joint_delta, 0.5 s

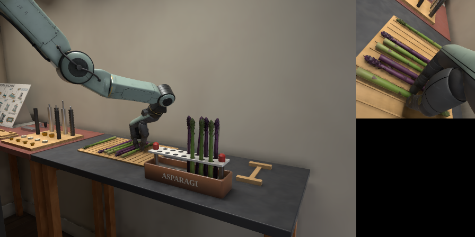R joints 60 32 46 -143 92 69, 443 -386 31, 2 3 -100, 67 74 3, 0, tips 19 45 149, 21 69 151, 8 53 82, -13 49 73. Torso joints 771. Base. Camera -639 -500 354, 98 -5 -18, -5 -100 0

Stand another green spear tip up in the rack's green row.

R510518458497487478501t501506498i501495498m500501496r500502497
